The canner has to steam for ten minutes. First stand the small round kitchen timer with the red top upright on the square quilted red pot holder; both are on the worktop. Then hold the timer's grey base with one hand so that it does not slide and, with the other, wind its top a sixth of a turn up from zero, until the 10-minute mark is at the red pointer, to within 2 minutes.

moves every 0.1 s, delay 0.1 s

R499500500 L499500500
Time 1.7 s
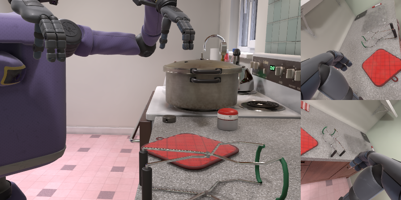C512 R447506397500600500564500423083t517489604i526592607m507592607e379466360 L518502457499600500435500576083t517511604i526408607m507408607e495502535

L505507501500496500500
L516517502500491500500
L526527503500486500500
L533533503500483499500
L535535504500481499500
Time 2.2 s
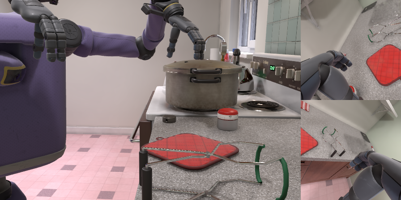C512 R447506397500600500564500423083t517489604i526592607m507592607e379466360 L527510458499600500424499565083t517511604i526408607m507408607e494504536

L535535504500481500500
L535535504500481500500
L536536503500481499500
L535535503500483499500
L534532503500484499500
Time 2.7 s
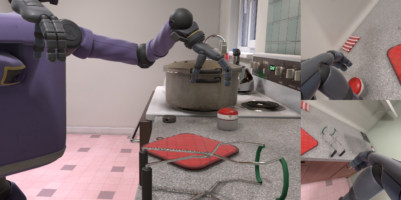C512 R447506397500600500564500423083t517489604i526592607m507592607e379466360 L547530459499600500406499535083t517511604i526408607m507408607e495512532

L530528502500486499500
L523522502500490499500
L514513501500495499500
L505505501
hold
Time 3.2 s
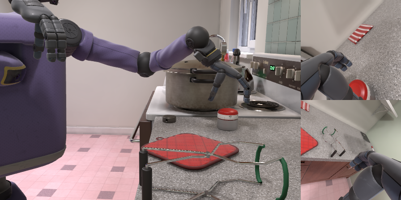C512 R447506397500600500564500423083t517489604i526592607m507592607e379466360 L560542460500600500402500518083t517511604i526408607m507408607e496520525

hold
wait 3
L498499501
hold
L498500500500499500500
L498500500
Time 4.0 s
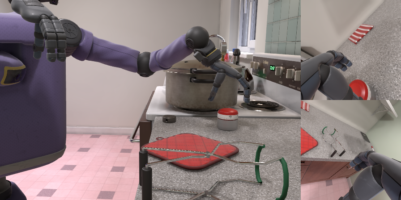C512 R447506397500600500564500423083t517489604i526592607m507592607e379466360 L559541460500600500402500518083t517511604i526408607m507408607e496520525

hold
L499500501500499500500
L500502504500494500500
L501504508500489500500
L501506510499486500500
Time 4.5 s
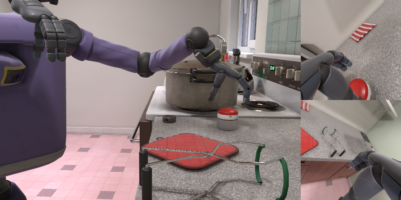C512 R447506397500600500564500423083t517489604i526592607m507592607e379466360 L560542461500600500401500511083t517511604i526408607m507408607e496520525

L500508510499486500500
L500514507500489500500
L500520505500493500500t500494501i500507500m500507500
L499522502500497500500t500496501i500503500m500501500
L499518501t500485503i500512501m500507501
